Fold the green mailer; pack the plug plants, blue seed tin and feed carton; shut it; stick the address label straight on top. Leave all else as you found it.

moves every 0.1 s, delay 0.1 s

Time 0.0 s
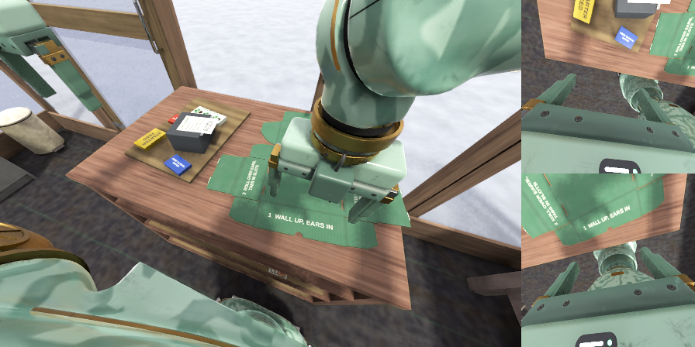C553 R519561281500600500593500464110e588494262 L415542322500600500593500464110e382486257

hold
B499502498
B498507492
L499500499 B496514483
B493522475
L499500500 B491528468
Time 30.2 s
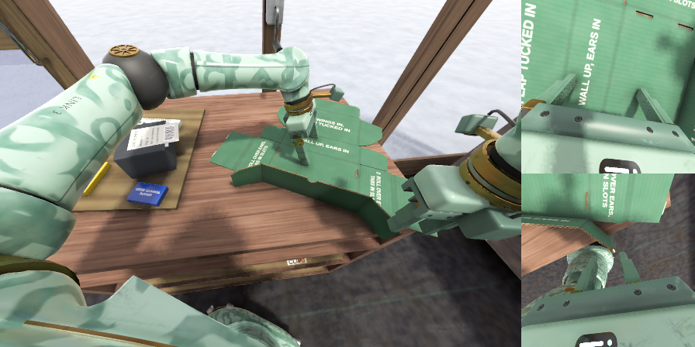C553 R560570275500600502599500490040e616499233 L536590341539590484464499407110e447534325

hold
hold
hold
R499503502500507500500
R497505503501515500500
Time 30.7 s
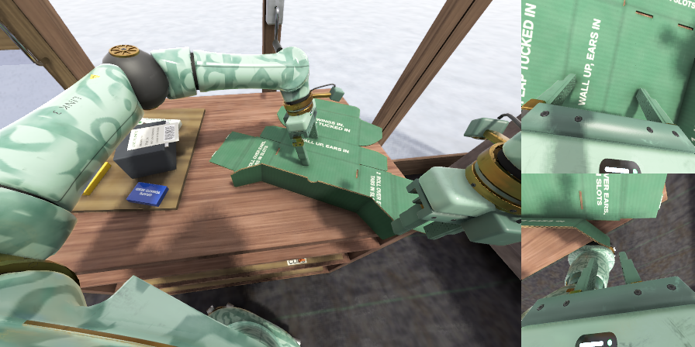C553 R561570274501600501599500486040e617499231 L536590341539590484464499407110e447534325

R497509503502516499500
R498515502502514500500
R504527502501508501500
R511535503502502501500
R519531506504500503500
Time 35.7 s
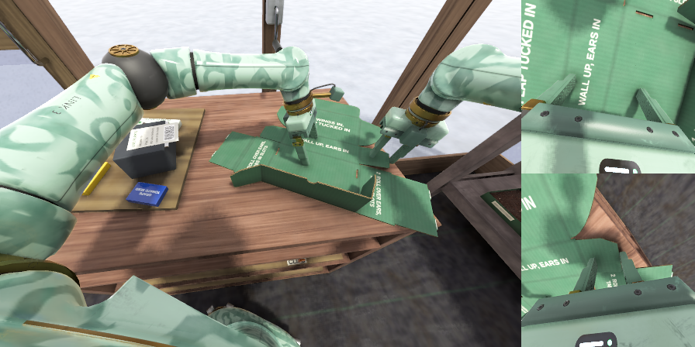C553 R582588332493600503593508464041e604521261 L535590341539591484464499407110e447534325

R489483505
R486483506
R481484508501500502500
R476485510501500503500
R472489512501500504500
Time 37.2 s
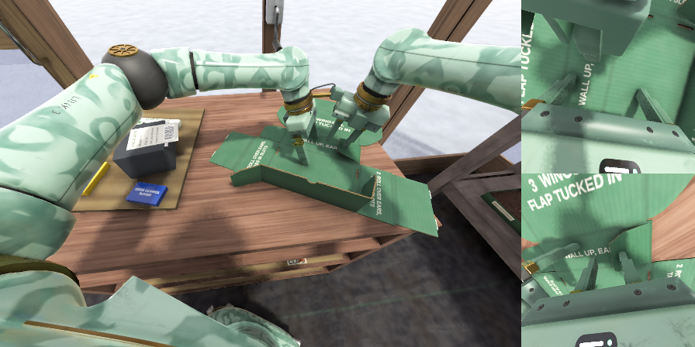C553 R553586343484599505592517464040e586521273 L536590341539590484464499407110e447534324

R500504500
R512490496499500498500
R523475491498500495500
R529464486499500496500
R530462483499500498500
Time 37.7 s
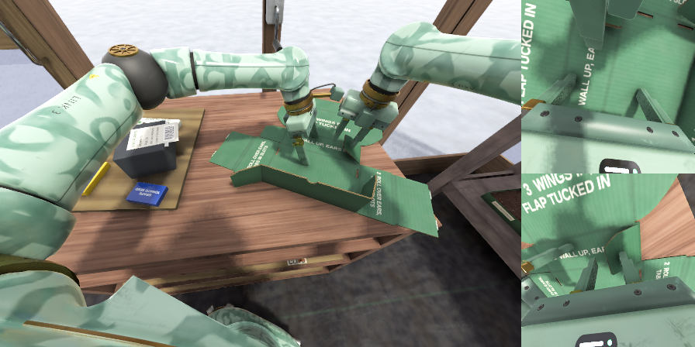C553 R558581341489599504593512464040e587519272 L536590341539590484464499407110e447534324

R531468478499500499500
R533477473e527479473
R536489468e532487469
R538500464e536496465
R538509462
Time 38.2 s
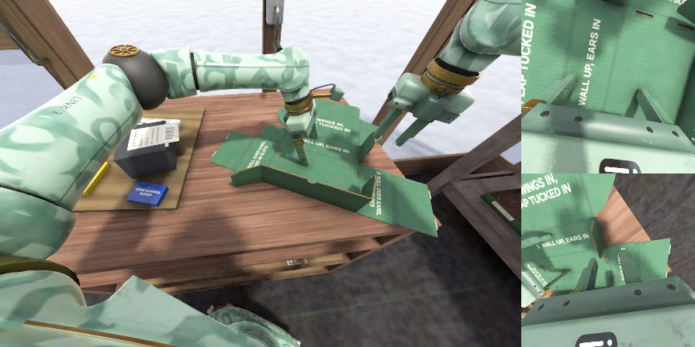C553 R576569326490599504593511464040e602509258 L536590341539590484464499407110e447534325

R535515462
R531521462
R528527462
R526531462
R523530465
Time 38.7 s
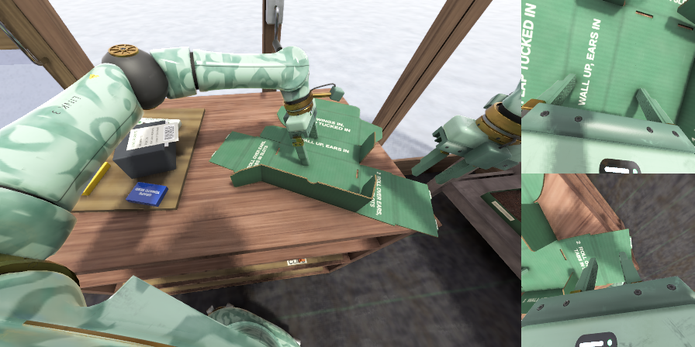C553 R593579306490599504593511464040e620513238 L535590341539590484464499407110e447534325

R515519479
R505507493
hold
hold
R501507501499500500490
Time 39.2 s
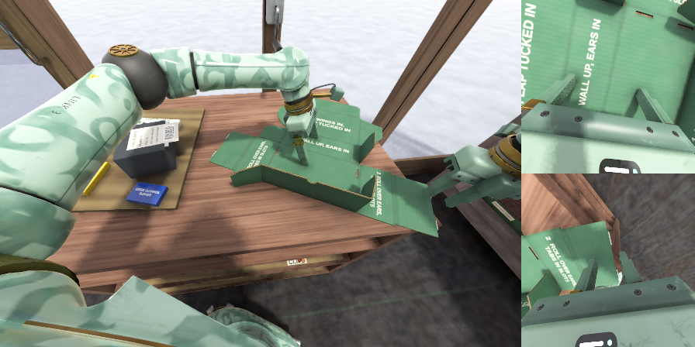C553 R598586298490599504593510464040e626518229 L536590341539590484464499407110e447534325

R501513500
R500514500500500500500
R500511500
R500508501
R499504501
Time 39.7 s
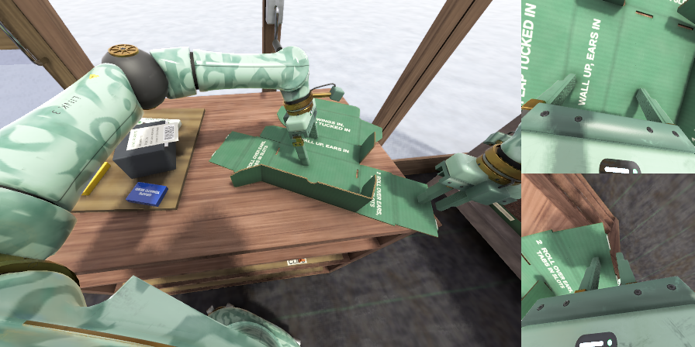C553 R598592298490599503593510464030e626521230 L535590341539590484464499407110e447534325

R494503503
R490503505
R491503504
R496502503
R497499502
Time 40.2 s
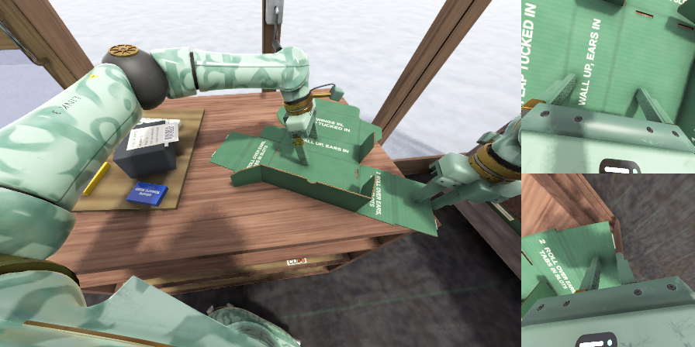C553 R596592299491600503593510464029e625521231 L535590341539591484464499407110e447534325

R497495502e498493501
R497490502e498492500
R496486503
R493485504
R491483505
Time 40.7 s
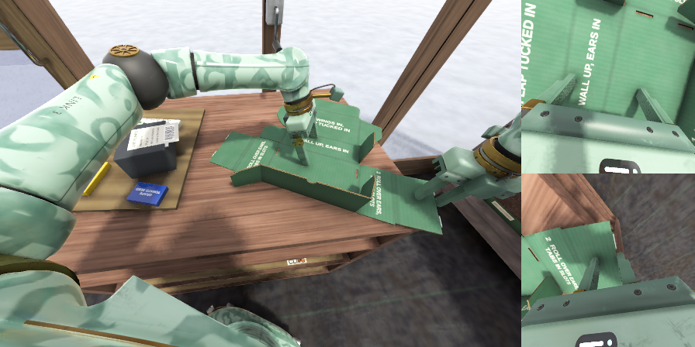C553 R595588299491600503593509464032e624518232 L535591341539591484464499407110e447534325

R488481506501500502500
R485480507502500504500
R480481509502500505500
R475483511502499505500
R469488513502499505500
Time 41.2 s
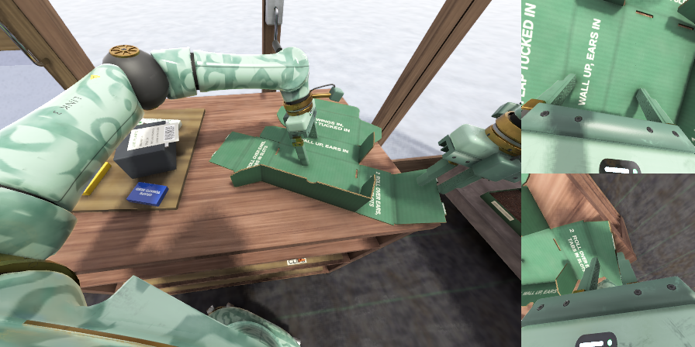C553 R589577302488599504592512463032e622513233 L535591342539591484464499407110e447534325

R466494515502500505500
R465503515
R467511514501499502500
R471517512
R476521510e489504519
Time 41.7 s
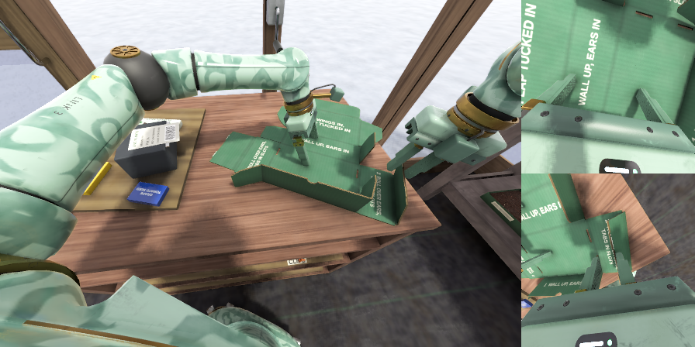C553 R572574309484599506592517464029e617510242 L536591341540590484464499407110e448534325

R484520507
R491515504
R496507502
R501503500500500499500
R515501494497500493500
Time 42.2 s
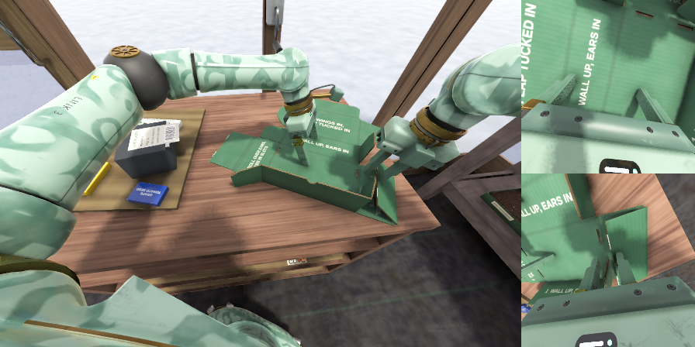C553 R565581311484598506592517464030e613512249 L536591341540590484464499407110e447534325

R530501489494500486500
R537501487493500483500
R535501487493500484500
R522500492495500489500
R508500497
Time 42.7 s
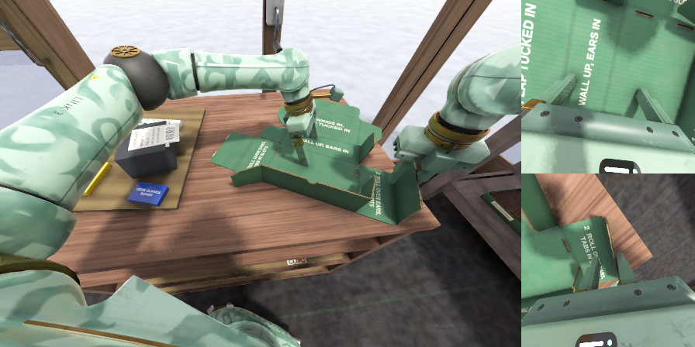C553 R580581306508600497593491464030e611508248 L536591341539590484464499407110e447534325

hold
hold
R500501501500500500470
hold
hold
hold
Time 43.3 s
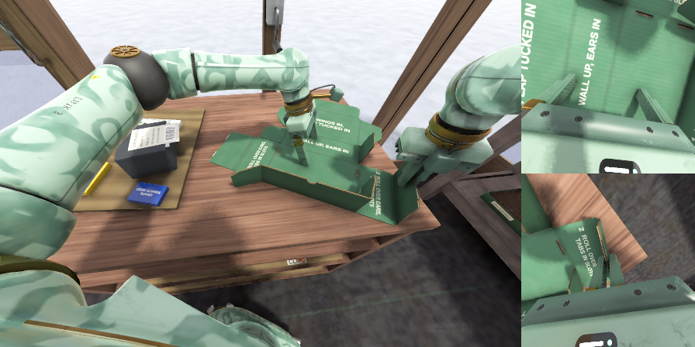C553 R581581305510599496593489464003e611507248 L536591341539590484464499407110e447534325

R501500500
R501495500501500502500
R501488500501500503500
R498481502501500502500
R494477503
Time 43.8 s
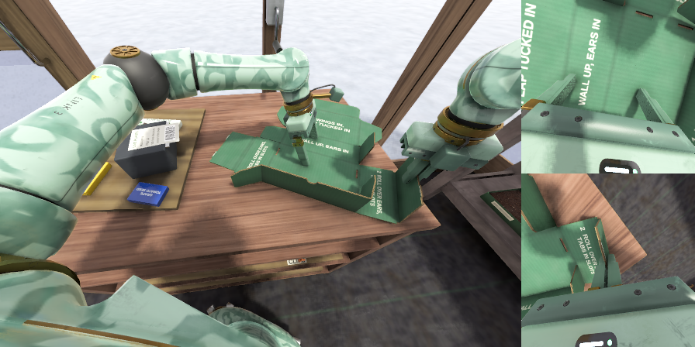C553 R581577305507600497593493464003e612506246 L536591341539590484464499407110e447534325

R488474506500500500500
R484475507
R479477509
R475481511
R471486513
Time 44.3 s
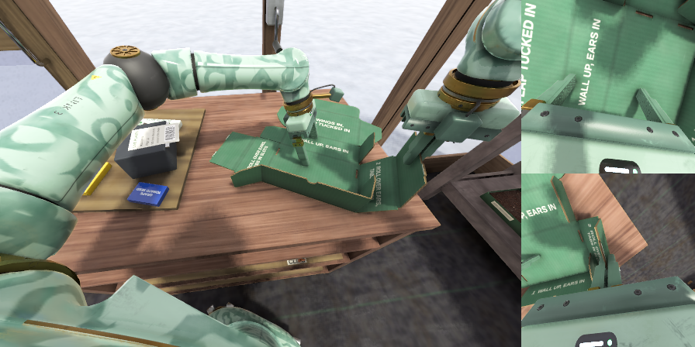C553 R573564308508600496593491464003e606499248 L536591341539591484464499407110e447534325

R470492513
R477498510
R487502506
R494503503
hold
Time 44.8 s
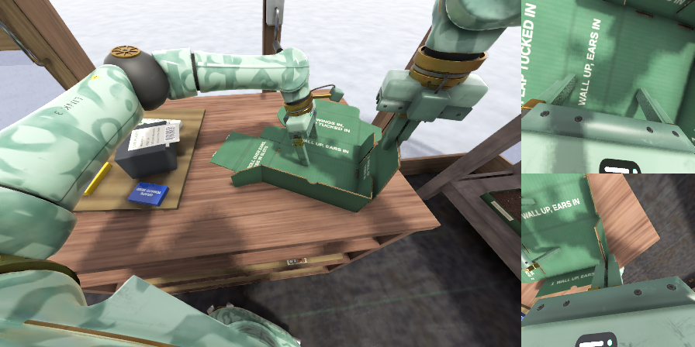C553 R562560313507600496593492464003e597495255 L536591341539590484464499407110e447534325

hold
hold
R500504501501500500540
R500504501501500500540
R501503501501500501534
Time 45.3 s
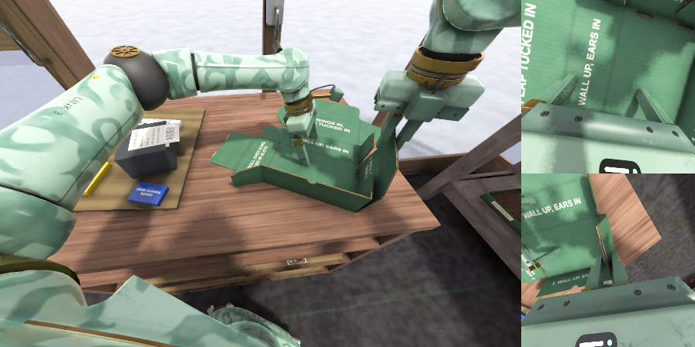C553 R562561313507600496593492464031e596495255 L536591341539590484464499407110e447534325

R501501500501500501500
hold
R500500501
R500491501
R500477501
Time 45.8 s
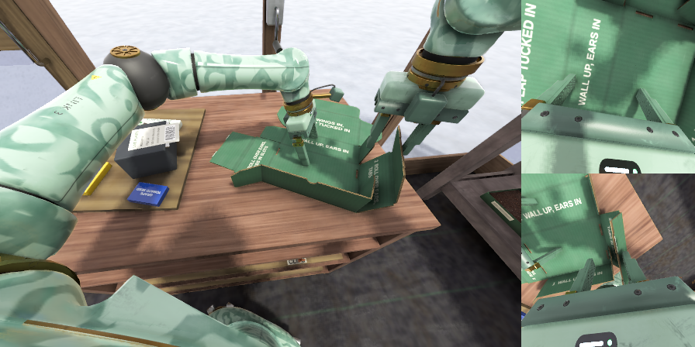C553 R562561313506600497593493464050e597496254 L536591341539590484464499407110e447534325

R494476504e495496500 L501506499
R484491510501500501500 L500497499501499501500
R474508516501500503500 L494487499501496502500e494485500
R467517518501500504500 L483478498500490504500e487475499
R467525515502500503500 L474475496499486507500
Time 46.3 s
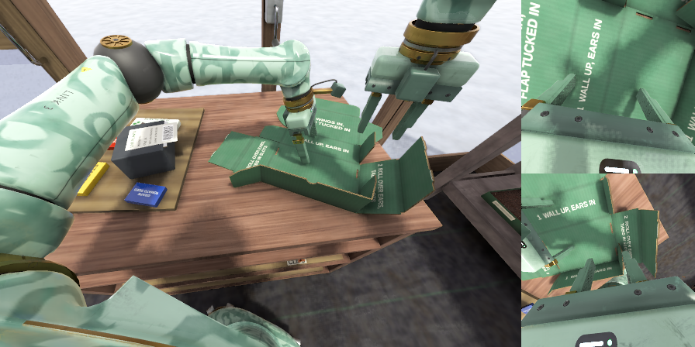C553 R553555317504600498593496463050e592495256 L533587340538592486468498405110e446531324

R474533513502499503500 L470477497498485509500
R484540508 L470478496497484509500
R493545503 L470479494497484509500
R498547500 L471481491498484509500
R499546499 L472485488498483508500
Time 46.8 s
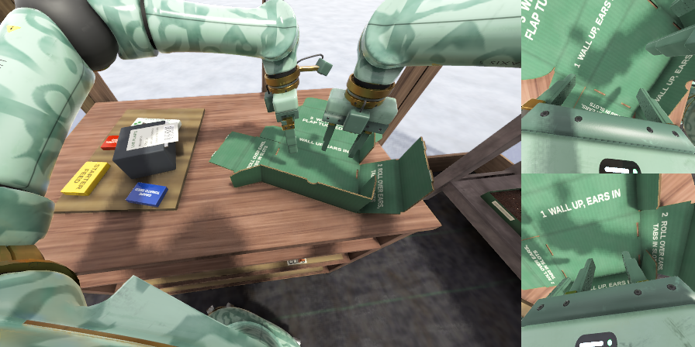C553 R544575322501600499593499464050e587505266 L518575338526596491497492400110e436517322

R500539499 L473489484498482507500
R500529499 L474490482499483507500
R500521499 L475491481499483507500
R500516499 L475491481499482507500e488478488
R500511499 L474492481499482507500e489478487
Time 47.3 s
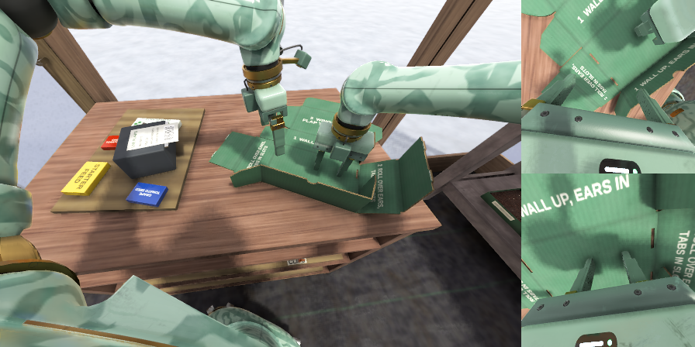C553 R544592322500600500593500464050e589516270 L504569329516599496531491405110e427506317

R500512499 L475494481499483507500e486483488
L476496480499483506500e485491491
L477498479499482505500e486496493
L478501477500482505500e485498494
L480504475500482504500e486500495
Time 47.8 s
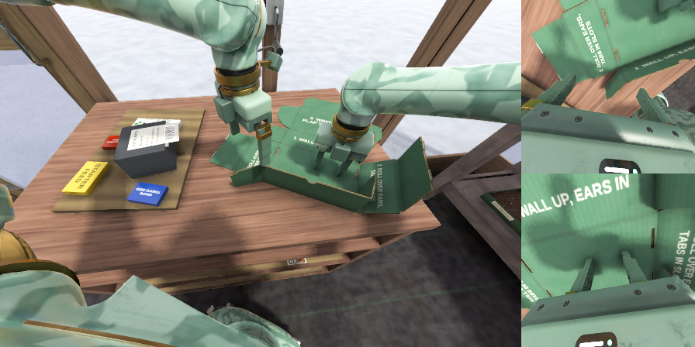C553 R544592323500600500593500464050e589516270 L492567318506600499561495421110e419498312

L480505475500482504500e487502496
L480506474500482504500e488501496
L485505480500486503500e491501497
L493503491
hold
